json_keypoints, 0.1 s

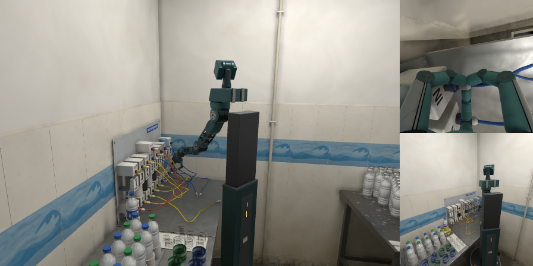R 662 -96 81, 25 2 -97, -96 10 -24, 8, tips 0 -9 136, 7 4 135, -17 10 137. Base. Camera -1006 1237 849, 70 -69 -20, -70 -72 1
{"arm": {"points": [632.4, -98.5, 197.4, 675.8, -97.4, 84.7, 648.4, -94.6, 77.7], "thumb": [0.0, -8.7, 135.5], "index": [7.5, 4.3, 135.0], "middle": [-17.5, 10.1, 136.8]}, "base": [0.0, 0.0, 0.000]}

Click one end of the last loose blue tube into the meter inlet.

{"arm": {"points": [640.7, -90.7, 202.1, 681.6, -88.8, 88.9, 662.4, -86.7, 83.7], "thumb": [0.0, 4.7, 123.0], "index": [-11.5, -6.7, 115.0], "middle": [10.3, -6.1, 114.7]}, "base": [0.0, 0.0, 0.001]}
